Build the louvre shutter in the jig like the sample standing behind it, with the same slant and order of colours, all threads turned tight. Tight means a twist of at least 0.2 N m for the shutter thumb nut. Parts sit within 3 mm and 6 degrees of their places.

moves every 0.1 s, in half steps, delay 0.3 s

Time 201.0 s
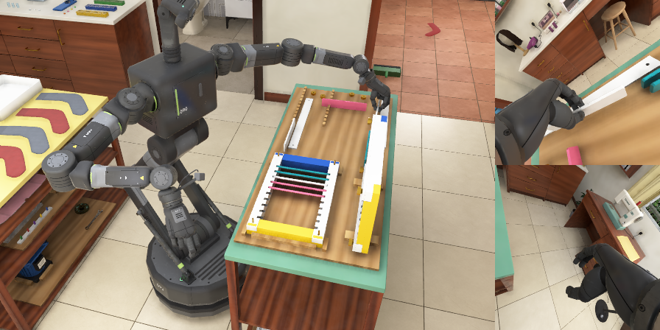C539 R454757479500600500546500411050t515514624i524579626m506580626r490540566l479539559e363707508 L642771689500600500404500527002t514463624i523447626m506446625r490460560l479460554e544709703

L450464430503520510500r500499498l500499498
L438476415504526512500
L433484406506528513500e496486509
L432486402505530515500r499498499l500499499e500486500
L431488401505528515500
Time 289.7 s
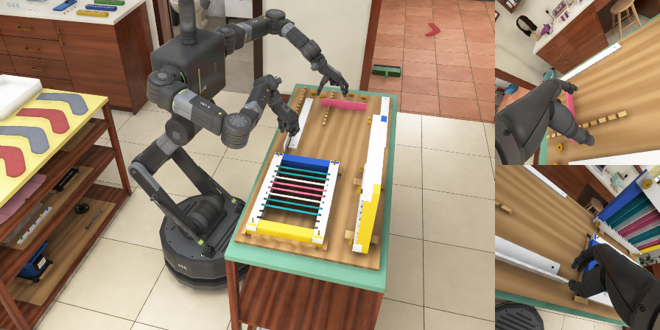C539 R537765638494600502592506462023t515528624i524566626m506566625r490540566l479539559e489718571 L590757698500600500401500511096t515512623i524394624m506393626r490460566l479461559e529702771

R498500506
hold
hold
R498498499
B500501500
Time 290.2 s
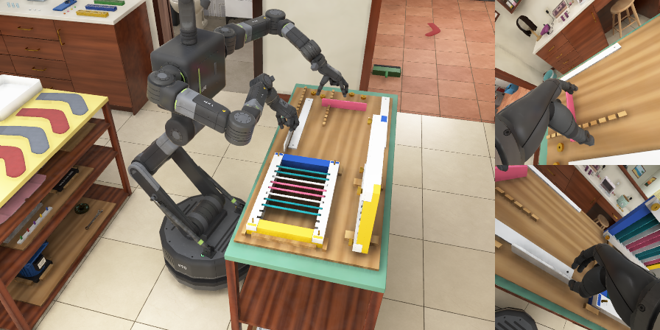C539 R537766647500600500597500474023t515528624i524566626m506566625r490540566l479539559e491719577 L590757698500600500401500511096t515512623i524394624m506393626r490460566l479461559e529702771

B499508499
B497520497
B496530495
B496530495
B497521497
hold
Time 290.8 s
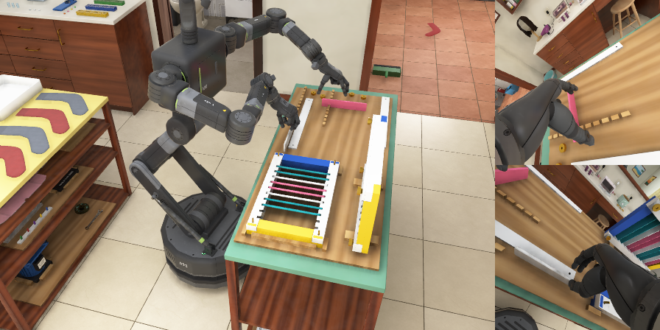C539 R539766650500600501596500473023t515528624i524566626m506566625r490540566l479539559e492719580 L592757701500600500401500512096t515512623i524394624m506393626r490460566l479461559e530702774

hold
hold
hold
hold
hold
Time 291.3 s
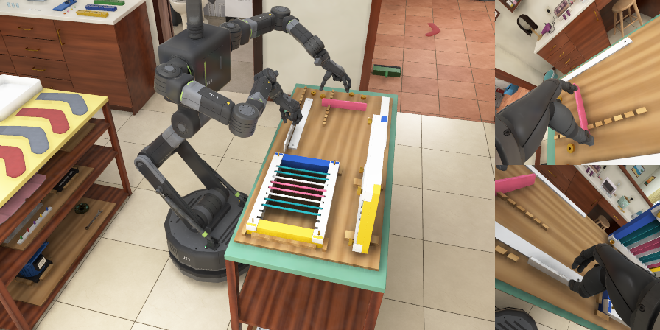C539 R541766657500600500596500473023t515528624i524566626m506566625r490540566l479539559e494719587 L595757707500600500401500512096t515512623i524394624m506393626r490460566l479461559e535702782

hold
hold
hold
hold
hold
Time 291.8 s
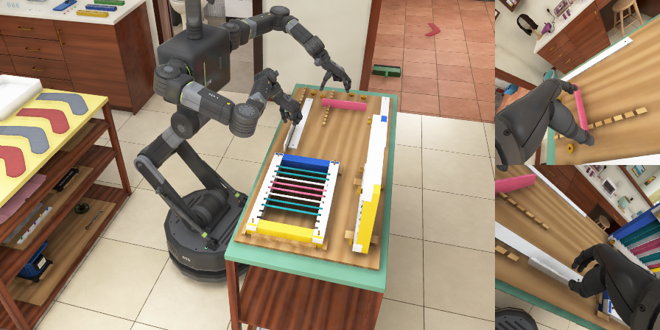C539 R542766658500600500596500473023t515528624i524566626m506566625r490540566l479539559e494719588 L595758708500600499401500512096t515512623i524394624m506393626r490460566l479461559e534702782

R499516502
R499534502
R498546499
R499544497
R499540497
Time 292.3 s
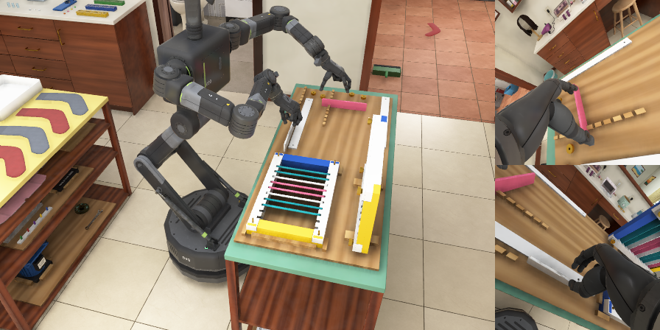C539 R542768658500600500596500473023t515528624i524566626m506566625r490540566l479539559e494720588 L595757708500600499401500512096t515512623i524394624m506393626r490460566l479461559e534702782

R498530499
R498516499
R498504499
hold
hold
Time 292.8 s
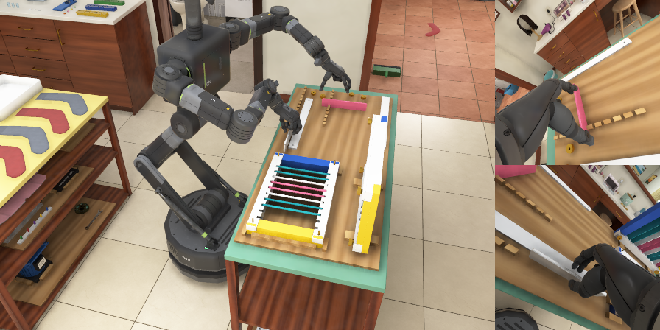C539 R542778658500600500596500473023t515528624i524566626m506566625r490540566l479539559e492726588 L595757708500600500401500512096t515512623i524394624m506393626r490460566l479461559e534702782

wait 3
Rt500505500i500494500m500495500
hold
Rt500505500i500494500m500495500
Rt500504500i500494500m500495500
Rt500504500i500494500m500495500
Rt500504500i500493500m500495500
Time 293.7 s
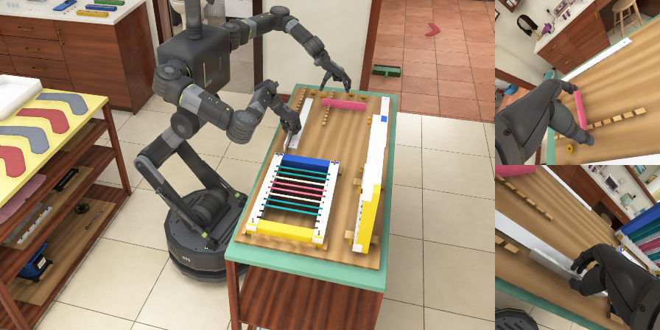C539 R542779658500600500596500473014t515532624i524561626m506562625r490540566l479539559e492726588 L595757708500600500401500512096t515512623i524394624m506393626r490460566l479461559e534702782

Rt500504500i499494499m500495500
Rt499500500i499498499m500495500
Rt500502499i499496499m500499500
Rt501509497i499494498m500498498r500500499
Rt501516495i498492498m500496497r500500497l500500497
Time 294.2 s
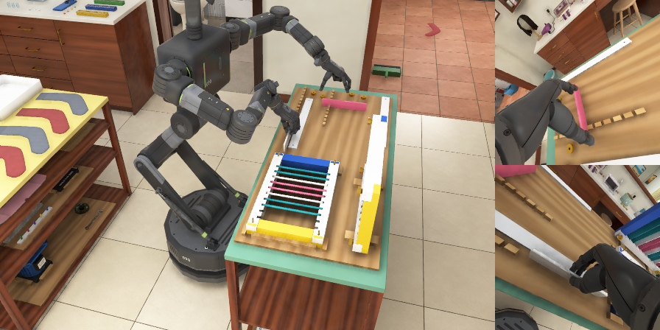C539 R542779658500600500596500473004t515535625i524554626m506555626r490540566l479539559e492726588 L595757708500600500401500512096t515512623i524394624m506393626r490460566l479461559e534702782

Rt502519493i498491496m499494496
R498490499t502517494r500500497
R498476499i498491496m499493496r500500497l501501498e507482503
R498458499l501501498
R498444499r500500497l501501498
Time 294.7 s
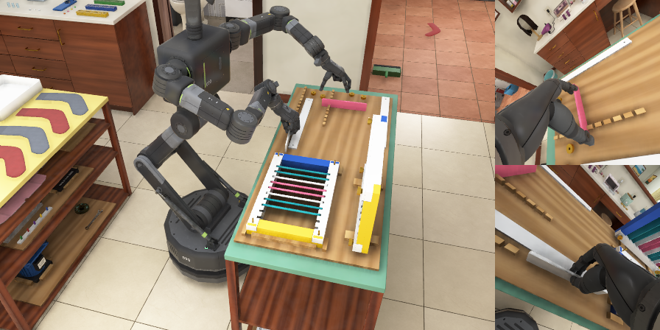C539 R542779658500600500596500473002t515537624i524553626m506555625r490540563l479539557e492726589 L595757708500600500401500512096t515512623i524394624m506393626r490460566l479461559e534702782

R498438499r500500497l500500498
R498434499
R497444501r500501497l500500498
R498456499
R498472499
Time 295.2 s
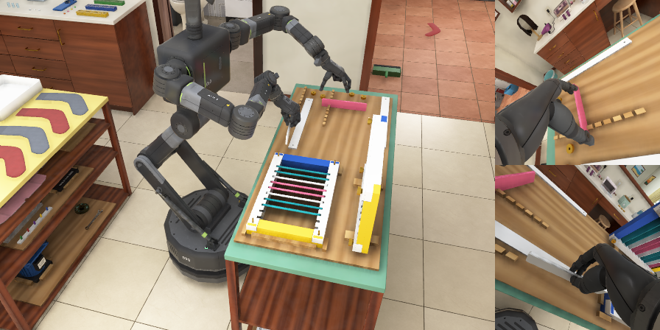C539 R542767658500600500596500473002t515537624i525553626m506555625r490540559l479540554e494721588 L595757708500600500401500512096t515512623i524394624m506393626r490460566l479461559e534702782

Rr499501499l500501499
hold
R497498497
Rr500502499
hold
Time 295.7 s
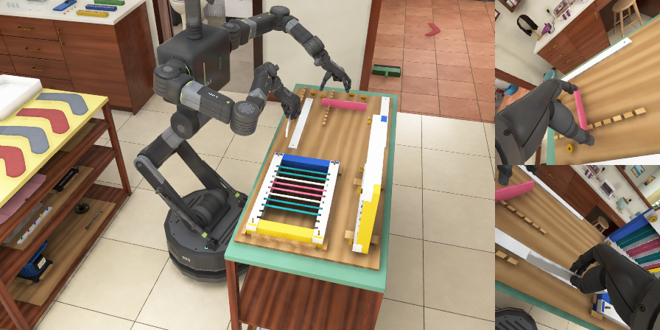C539 R542760658500600500596500473002t515537624i525553626m506555625r490542557l478541552e495717588 L595757708500600500401500512096t515512623i524394624m506393626r490460566l479461559e534702782

R498498499e499522508
Re492550514
Re486570520
Re484572526
Re482572530
Re485560529
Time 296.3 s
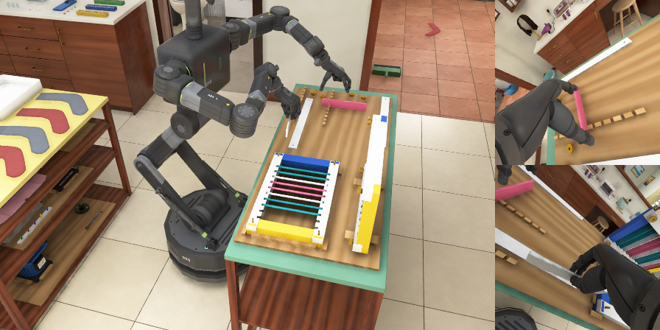C539 R542760658500600500596500473002t515537624i525553626m506555625r490543556l478541551e494721589 L595758708500600500401500512096t515512623i524394624m506393626r490460566l479461559e534702782

hold
hold
hold
R491496479499506502500e499488487
R483492455502514507500e496474466
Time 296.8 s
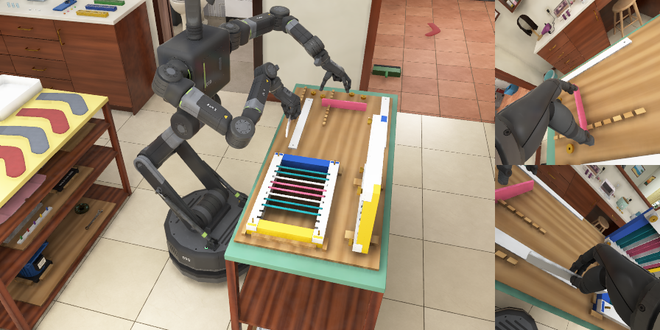C539 R542760658500600500596500473002t515537624i525553626m506555625r490543556l478541551e490736594 L595757708500600500401500512096t515512623i524394624m506393626r490460566l479461559e534702782

R475488426504524512500e490454441
R469488407505532515500e484440423
R465484395507536515500t503517495i497490497e475430414
R465484390509536516500e463424411
R465484388508536518500e453422414
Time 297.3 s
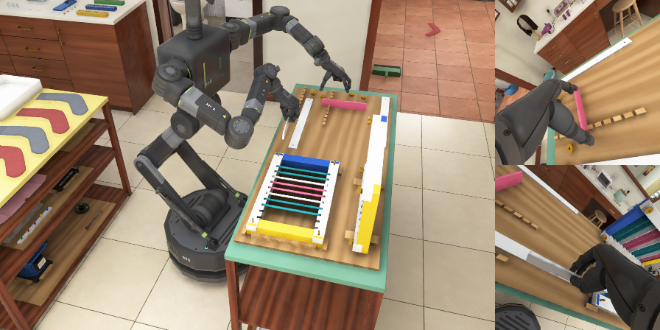C539 R539759650496600501593504465002t515537624i525553626m506555625r490543556l478541551e489732587 L595757708500600499401500512096t515512623i524394624m506393626r490460566l479461559e534702781

R465486388509538516500e445420419
R468490387511538517500e437426425
R471490384513538516500e427450432
R476490384514536514500e425476444
R477492385515536512500
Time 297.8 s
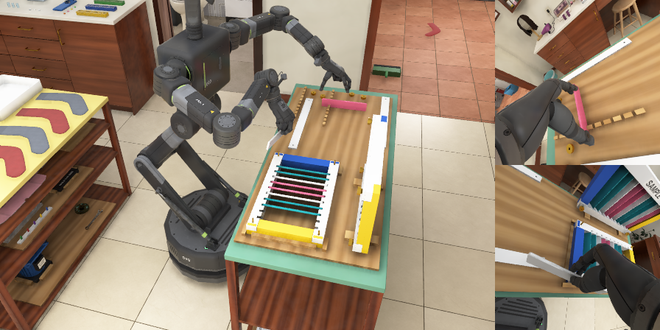C539 R530756624484598511577519439002t515537625i524553626m506555625r490543556l478541551e479713566 L595757708500600499401500512096t515512623i524394624m506393626r490460566l479461559e534702782

R480496383513536511500
R483498382515536512500
R488500380515536510500
R491502377516536508500
R495506378516536508500e457496484
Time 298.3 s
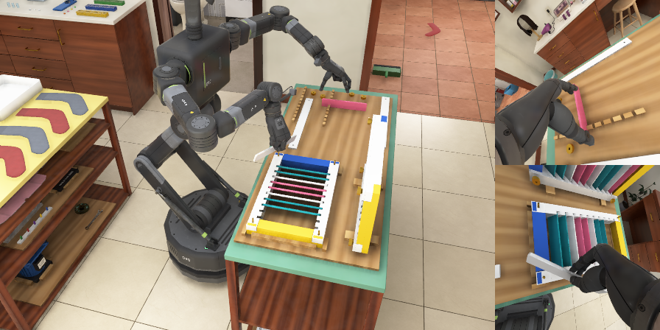C539 R524754596479593529551536421002t515537625i524553626m506555625r490543556l478541551e460707552 L595757708500600499401500512096t515512623i524394624m506393626r490460566l479461559e534702782

R499508378517536506500e472494489
R504510377517538506500
R507512379516536504500
R510514378516536502500t504517494i497490496m500493497
R512514378516536502500
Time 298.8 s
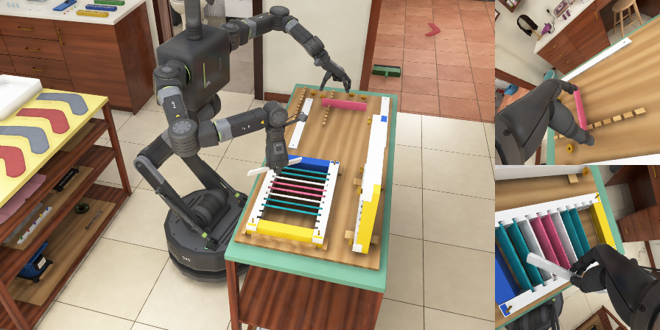C539 R523755567484586548521551416002t515537625i524553626m506555625r490543556l478541551e448707547 L595757708500600500401500512096t515512623i524394624m506393626r490460566l479461559e534702782

R512514383517534500500
R511514391515532499500
R509512414511526498500
R506512438507520498500
R505512453504514500500
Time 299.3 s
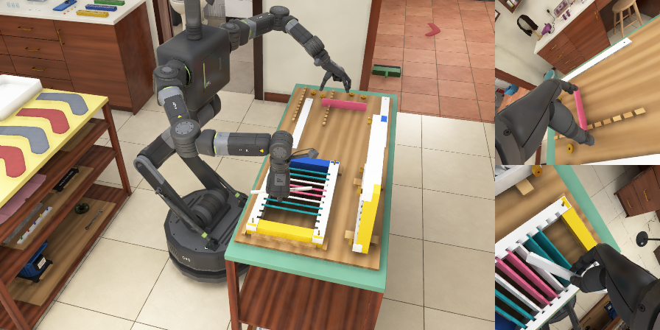C539 R527758537499577564495564423002t515537625i524553626m506555625r490543556l478541551e452708548 L595757708500600500401500512096t515512623i524394624m506393626r490460566l479461559e534702782

R506514457504512500500
R503522469503510499500
R500530483
R498528493e549500536
R498514499e540498530
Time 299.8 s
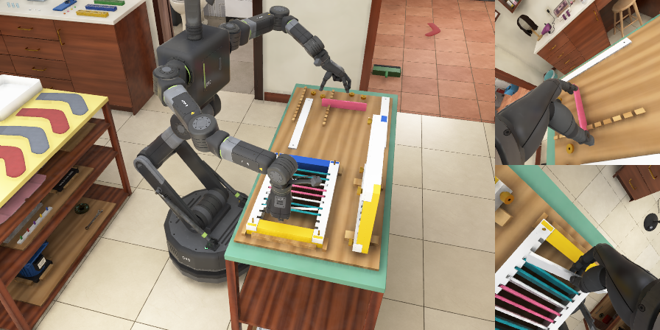C539 R529762520511571569483570431002t515537625i524553626m507555625r490543556l478541551e466707555 L595757708500600500401500512096t515512623i524394624m506393626r490460566l479461559e534702782

hold
hold
hold
hold
hold
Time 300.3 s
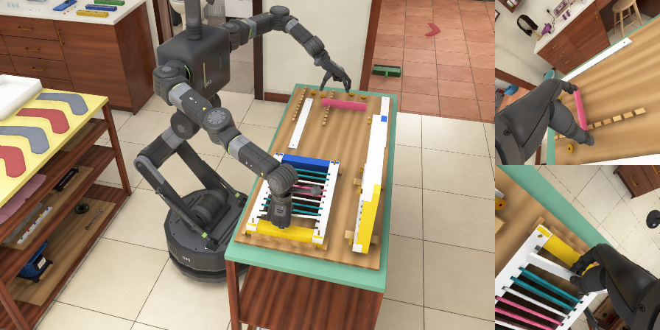C539 R529767518513571569481570431002t515537625i524553626m507555625r490543556l478541551e476706562 L595757708500600500401500512096t515512623i524394624m506393626r490460566l479461559e534702782

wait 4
R499502504499504502500e485508488
R498506506498510506500e475512482
R495512509499512508500
R496512509500512506500
R498512512499508504500
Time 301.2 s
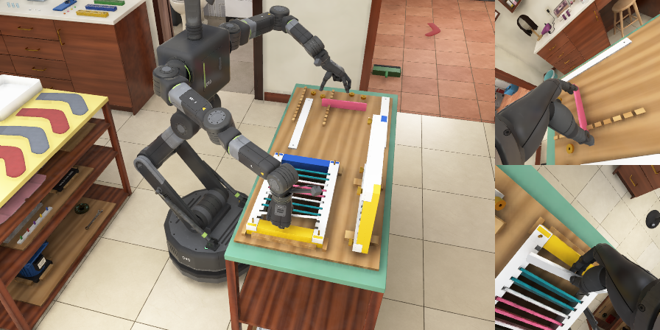C539 R530767518513571569481570431002t515537625i524553626m507555625r490543556l478541551e475707561 L595757708500600500401500512096t515512623i524394624m506393626r490460566l479461559e534702782

R499512513
R503508510
R506506507
R505502504501502498500
R502502505499502497500
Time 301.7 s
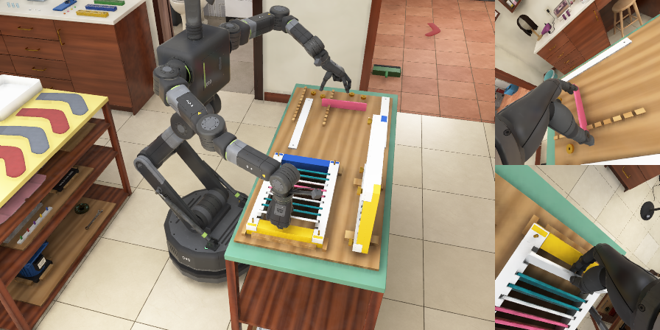C539 R530771521515573567472568432002t515537625i524553626m507555625r490543556l478541551e469710557 L595757708500600500401500512096t515512623i524394624m506393626r490460566l479461559e534702782

R497502503499504497500
R496502505500504496500
R496502505500504496500
R493504506498504495500
R493502506
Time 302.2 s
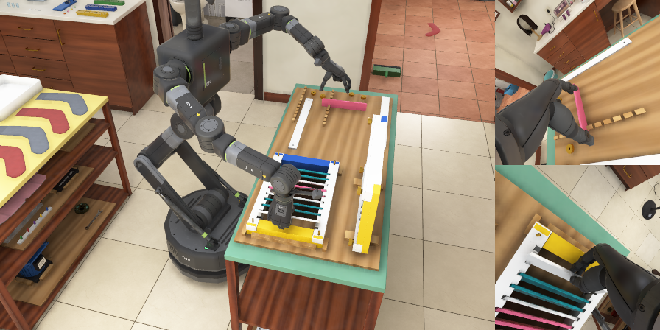C539 R531772522517573566472568432002t515537625i524553626m507555625r490543556l478541551e468712557 L595757708500600500401500512096t515512623i524394624m506393626r490460566l479461559e534702782

hold
hold
R498498499
hold
hold
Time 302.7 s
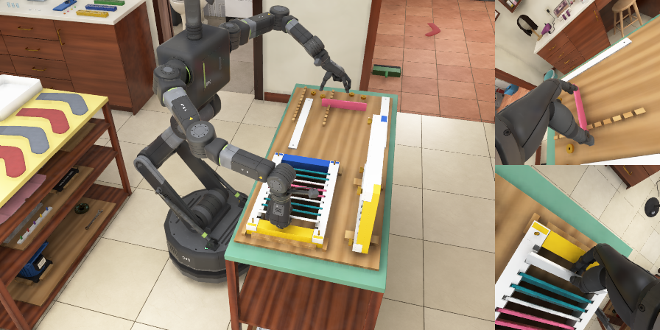C539 R530773523521573565472568432002t515537625i524553626m507555625r490543556l478541551e461714553 L595757708500600500401500512096t515512623i524394624m506393626r490460566l479461559e534702782

hold
Rt500495500i500499500m500499500l501500500
Rt501497499i500499500m500499500
Rt502497499m500499500
Rt502497499i500500499
Rt501495499
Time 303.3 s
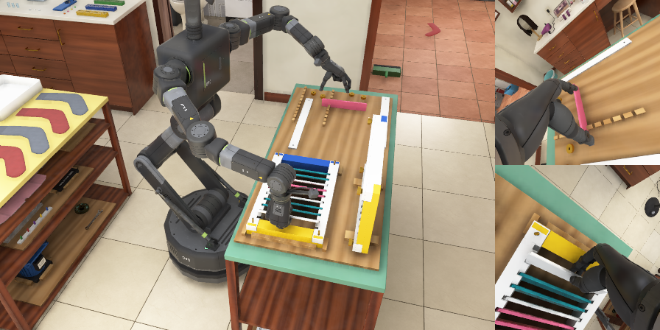C539 R530773523521573565472568432003t515536625i524553626m507555625r490543556l478541551e462714553 L595757708500600500401500512096t515512623i524394624m506393626r490460566l479461559e534702782

Rt500492500
Rt499489501m500501500
Rt499496501
Rt498502501
Rt499506500
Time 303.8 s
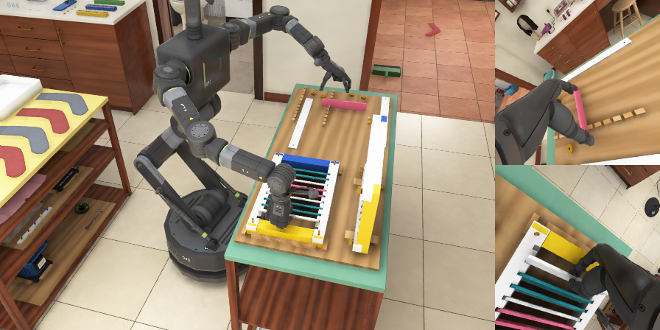C539 R530773523521573565472568432009t517528624i524549625m507554625r490543556l479541551e462714553 L595757708500600500401500512096t515512623i524394624m506393626r490460566l479461559e534702782

hold
hold
R496482494t500502500 L499498502500506500500t500492502i500503501m500503500
R494464487 L503496503500516500500t500487501i500508501m500509499
R491448490498498499500 L506496507500526500500t500484501i500511501m500512500
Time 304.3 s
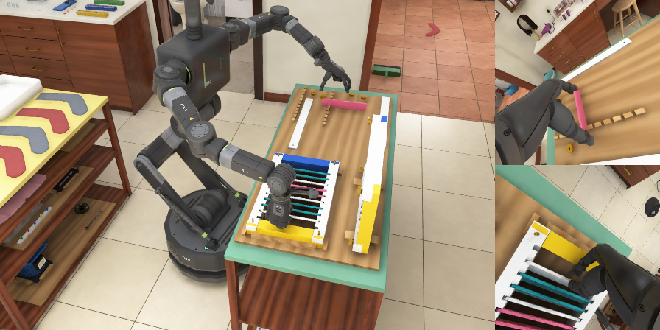C539 R530773523521573565472568432009t515527625i523549625m507555625r490543556l479541551e462714553 L595757708500600500401500512096t515512623i524394624m506393626r490460566l479461559e534702782

R489444500495492502500 L508496507500532500500t500488500i500512500m500512500
R482456508488482504500 L508496507500536500500t500489500i500511500m500513500
R476474512481474504500 L511496506500538500500t500487500i500512500m500512500
R471488515478470502500 L510498508500540500500t500486500i500512500m500512500
R470490517478468502500e448492478 L510498508498540499500t500488500i500511500m500512500
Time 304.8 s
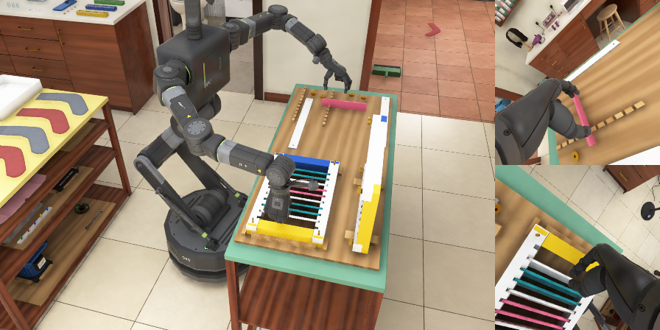C539 R529764522518575564474566430008t515529625i523549625m507555625r490543556l479541551e460710552 L596757709499600500405499530072t515495624i523408625m506407625r490460566l479461559e532701784

R470490518478466502500e450486481 L510498508499540497500t500491500i500512500m500512500
R470490518478466502500e453490484 L512498507501540498500t500491500i500512500m500512500
R470490518477468500500 L512500507501540498500t500500499i500501500m500501500
R470490518477468498500 L511502506500538500500t500494498i500503499m500503499r500500499l500499499
R470490518478468496500 L510504508500538500500t500498500i500504500m500504500r499500500l500499500
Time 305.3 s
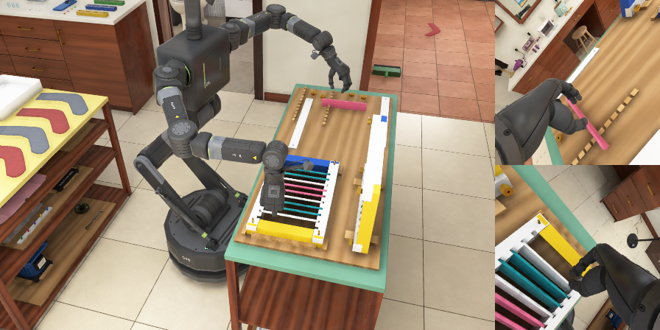C539 R521761525500586551493551414008t515529625i523549625m507555625r490543556l479541551e448708547 L599757710500600500420500560036t515477625i523426626m506427625r490460566l479461559e530701785

R468490518478468496500 L510504508500540500500t500497500i500504500m500504500
R468492518479468494500 L510504508500540500500t501493499i500505499m500504499r500500498l500500498
R468490518479468492500 L510504508501540498500t500502500i500501500m500501500r500500501l500501500
R468490518480468490500 L510506508501540498500t500497499i500503499m500502499r501500500
R468490518478468490500 L510510508501540498500t499503501i500500501m500500501r500500501
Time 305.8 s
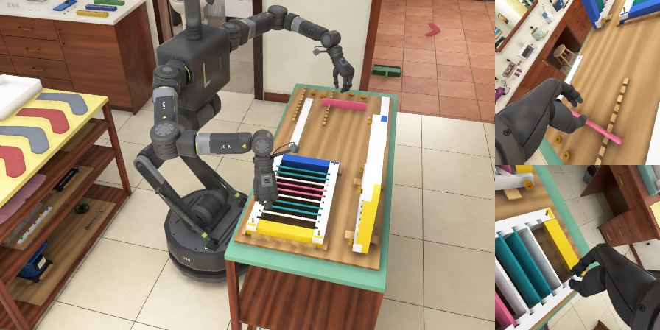C539 R514760529491595531519532407008t515529625i523549625m507555625r490543556l479541551e435707544 L603759712499600500445499583024t515472624i523433625m506433625r490460566l479460559e532702784

R466492517478468490500 L511510506500540500500t500498500i500501500m500501500
R466492517481468488500 L511510506500540500500t501493498i500503499m500503499r500500498l500499498e526506471
R468492516483470487500 L511510506500540500500t500501501i500499500m500500501r500500501l500499500e527506468
R471492515485472488500 L511510506501540498500i500499501m500499501r500500501e528508466
R476494512488478491500 L511512506501540498500e529510462
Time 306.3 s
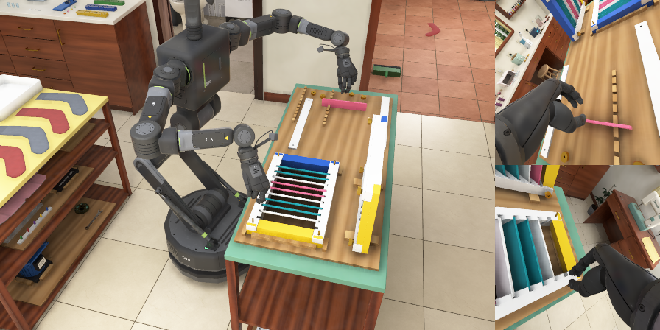C539 R506758532493599511547513412008t515529625i523549625m507555625r490543556l479541551e420706543 L605761714499600500476500597020t515470624i523435625m506434625r490460566l479461559e537704779

R481498510492484493500 L512514509500538500500
L512512507500536500500
L511512506500534500500
L507510505501528498500
R498498499 L505506504500518500500
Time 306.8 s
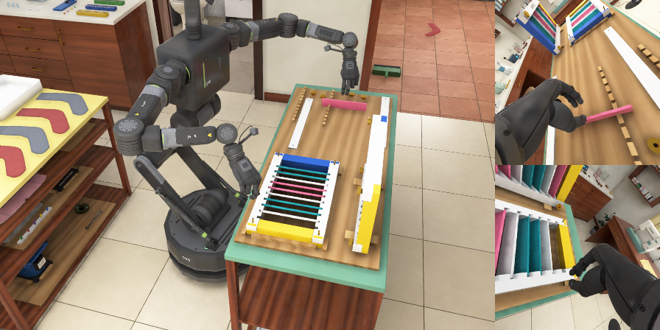C539 R500757535501600499563499423008t515529625i523549625m507555625r490543556l479541551e406704545 L608764716500600500509500600022t515472625i523434626m506434626r490460566l478460559e544706770

L501502503500508500500
hold
hold
hold
hold
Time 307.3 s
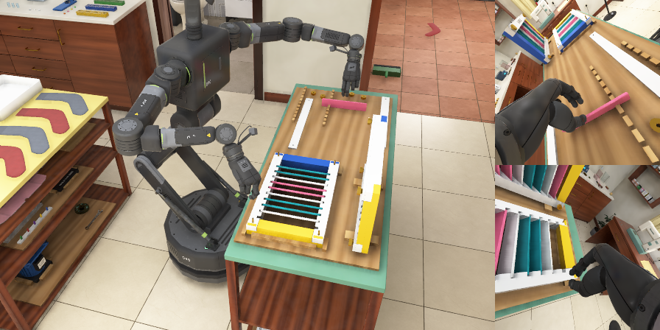C539 R500757535501600500563499423008t515529625i523549625m507555625r490543556l479541551e405703545 L610766716500600500527500596022t515472625i523434626m506434626r490460566l478460559e548708762

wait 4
R499500497 L499498502
hold
hold
R499498502 L500498500
hold
hold
L497516501
L497534503503502499500
L495548502
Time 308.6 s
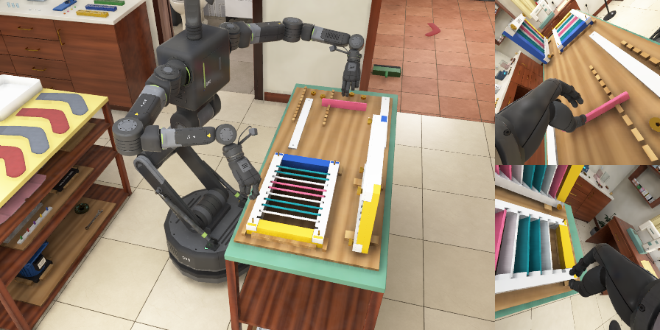C539 R501757535501600500563499423008t515529625i523549625m507555625r490543556l479541551e405703545 L610766717500600500526500596022t515472625i523434626m506434626r490460566l478460559e548708762

L497546501
L497540501
L499530502
L500516500
hold
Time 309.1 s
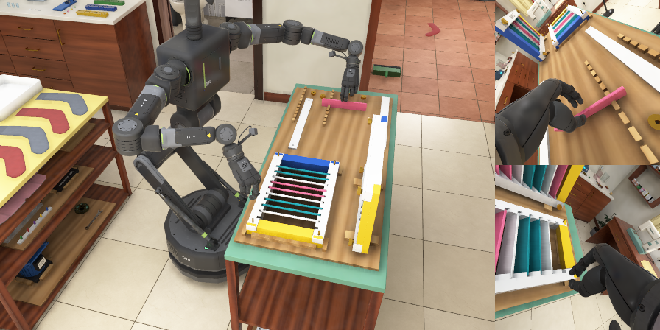C539 R501757535501600500563499423008t515529625i523549625m507555625r490543556l479541551e405703545 L610775717500600501527499596022t515472625i523434626m506434626r490460566l478460559e549712761

L498498499
hold
hold
hold
hold
Lt500494500i500506500m500506500
